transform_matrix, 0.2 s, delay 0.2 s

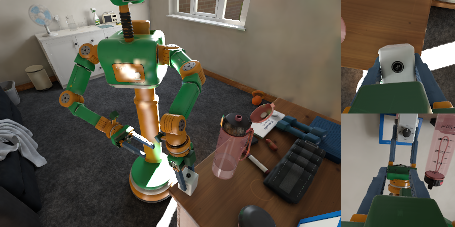R 430 122 127, 50 86 -1, -86 50 -1, 36. L 496 265 67, 13 21 -97, 85 -52 0, 46. Camera 793 243 585, -78 -8 -63, -8 100 -2
right matrix: 0.003 -0.865 0.502 0.430 -0.017 0.502 0.865 0.122 -1.000 -0.011 -0.013 0.127; gripper: 0.036
left matrix: 0.504 0.854 0.129 0.496 0.827 -0.520 0.213 0.265 0.249 -0.001 -0.968 0.067; gripper: 0.046

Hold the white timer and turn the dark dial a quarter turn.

right matrix: 0.004 -0.865 0.501 0.429 -0.015 0.501 0.865 0.122 -1.000 -0.011 -0.011 0.128
left matrix: 0.501 0.854 0.138 0.497 0.828 -0.520 0.211 0.267 0.251 0.008 -0.968 0.046; gripper: 0.036
